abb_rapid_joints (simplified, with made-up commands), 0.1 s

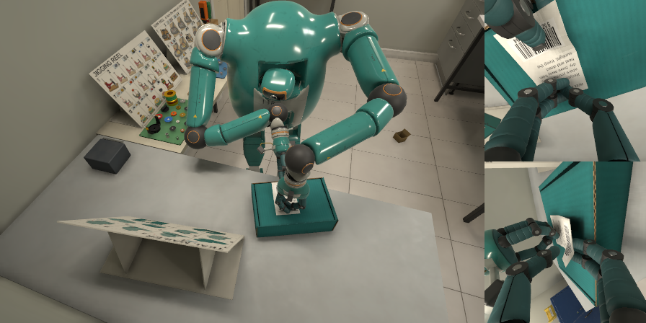R joints 47 23 -68 126 -14 -103 -97, 416 -11 890, 84 5 -54, -54 9 -84, 15, tips 0 -17 145, 12 17 147, -12 15 147. L joints 90 24 -77 71 85 -82 -48, 504 -13 872, 1 -1 -100, 40 92 0, 0, tips 0 2 143, 12 -2 144, -12 -1 145. Torso joints 479. Base. Camera 894 -148 1580, -64 -1 -77, 4 100 -4
T_ROB_R: MoveAbsJ [46.7,23.4,-68.2,126.0,-14.0,-102.6,-97.1], v10, fine, tool0;
T_ROB_R: g_MoveTo 15.5;
T_ROB_R: Set_thumb [0.0,-16.8,145.3];
T_ROB_R: Set_index [11.5,16.7,147.1];
T_ROB_R: Set_middle [-11.5,14.8,146.6];
T_ROB_L: MoveAbsJ [89.8,24.0,-77.5,71.3,84.8,-81.9,-48.0], v10, fine, tool0;
T_ROB_L: g_MoveTo 0.0;
T_ROB_L: Set_thumb [0.0,1.5,142.9];
T_ROB_L: Set_index [11.5,-2.1,144.5];
T_ROB_L: Set_middle [-11.5,-0.7,144.7];
Set_torso [479.4];
Set_base [0.0,0.0,0.0];

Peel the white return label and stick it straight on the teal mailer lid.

T_ROB_R: MoveAbsJ [48.0,26.6,-70.2,129.3,-11.5,-100.9,-101.6], v150, fine, tool0;
T_ROB_R: Set_thumb [0.0,-16.3,145.5];
T_ROB_R: Set_index [11.5,16.3,146.3];
T_ROB_R: Set_middle [-11.5,16.0,146.7];
T_ROB_L: MoveAbsJ [89.7,24.0,-77.6,71.1,84.8,-81.9,-48.1], v30, fine, tool0;
T_ROB_L: Set_thumb [0.0,-14.0,133.6];
T_ROB_L: Set_index [11.5,9.5,138.4];
T_ROB_L: Set_middle [-11.5,11.9,138.1];
Set_base [-0.1,0.2,0.0];
